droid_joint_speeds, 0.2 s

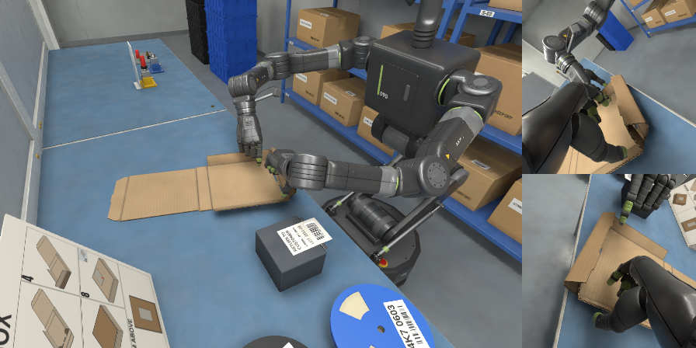R joints 89 28 -75 73 -82 70 153, 586 -74 828, -13 -4 -99, 34 94 -8, 33, tips 16 13 125, 16 79 126, 6 43 73, -10 40 65, -21 40 58. L joints 78 20 -39 52 102 -96 -83, 602 104 869, 2 -35 -94, 30 90 -33, 50, tips 15 -2 124, 15 -91 125, 6 -43 74, -10 -40 66, -21 -39 59. Torso joints 180. Base. Camera 949 630 1386, -37 -69 -62, -89 46 2

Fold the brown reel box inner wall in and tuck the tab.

[-0.02, 0.00, 0.02, 0.01, 0.01, -0.05, -0.02, 0.57, -0.003, 0.015, 0.002, -0.002, -0.010, 0.002, 0.000, -0.005, 0.000, 0.000, 0.000, 0.000, 0.000, 0.000, 0.000, -0.11, 0.15, -0.07, 0.46, -0.29, 0.38, 0.68, 0.44, 0.000, 0.015, 0.001, 0.000, -0.012, 0.000, 0.000, 0.000, 0.000, 0.000, 0.000, 0.000, 0.000, 0.000, 0.000, 0.000, 0.000, 0.000, 0.00]
